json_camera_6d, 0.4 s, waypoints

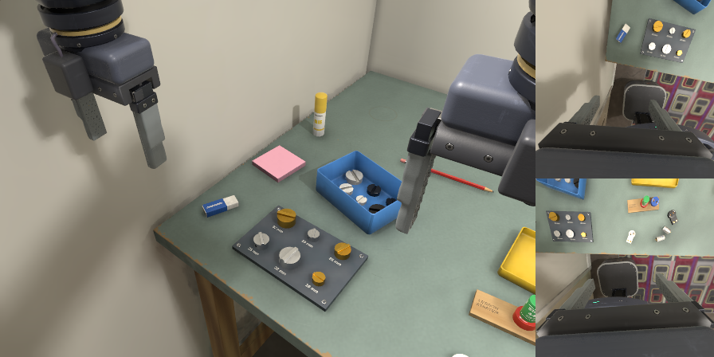R 157 47 282, 2 76 65, 84 35 -43, 110. L -161 -42 458, 3 75 66, 83 35 -43, 89. Camera 519, -2 -75 -66
{"right": {"position": [0.157, 0.047, 0.282], "rotation": [0.550, -0.556, 0.624, 0.835, 0.346, -0.427], "gripper": 0.110}, "left": {"position": [-0.161, -0.042, 0.458], "rotation": [0.554, -0.560, 0.616, 0.832, 0.349, -0.431], "gripper": 0.089}}

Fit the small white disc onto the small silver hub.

{"right": {"position": [0.157, 0.047, 0.282], "rotation": [0.549, -0.556, 0.624, 0.835, 0.347, -0.426], "gripper": 0.110}, "left": {"position": [-0.073, -0.042, 0.513], "rotation": [0.608, -0.585, 0.537, 0.790, 0.382, -0.479], "gripper": 0.041}}
